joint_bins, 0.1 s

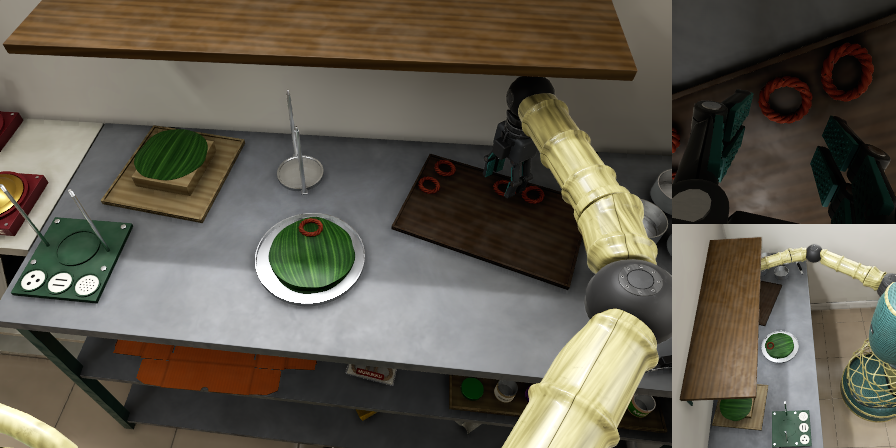R joints 97 38 75 52 -79 -84 68, 977 -439 62, 1 0 -100, -82 -58 -1, 64. Torso joints 522. Base. Camera 106 -189 958, 61 10 -78, 12 -99 -4

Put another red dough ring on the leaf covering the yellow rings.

128 127 128 127 128 128 128 147 128 128 128 128
